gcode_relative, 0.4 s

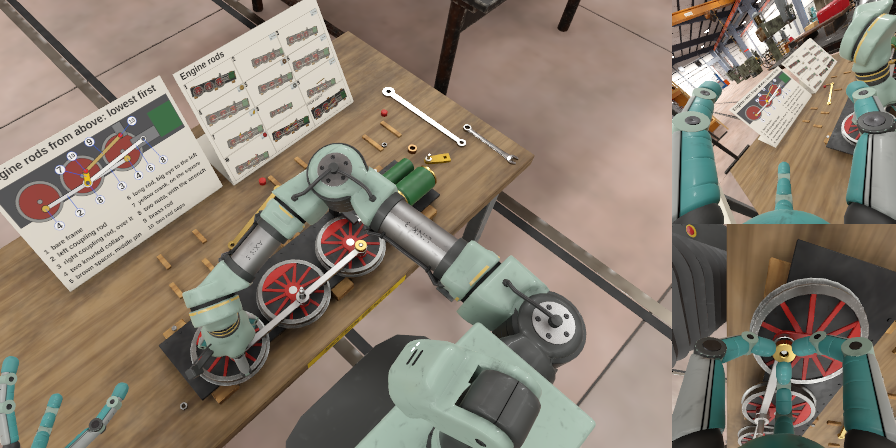R 427 71 65, 0 -1 -100, 96 -27 0, 20, tips 0 -19 132, 16 9 132, -15 8 132. L 459 308 315, 68 -73 -7, -74 -68 -1, 142, tips 0 82 147, 71 -41 147, -71 -41 147. Base. Camera 38 170 1071, 39 -37 -84, -69 -73 0

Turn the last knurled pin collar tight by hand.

T1 G91 G1 X0.2 Y0.6 Z-0.1 A-0.1 B0.2 C-46.4 S5.2
T1 M100 (thumb) 0.0 1.1 -0.9
T1 M100 (index) -2.9 -1.8 -1.6
T1 M100 (middle) 2.3 -1.3 -2.5
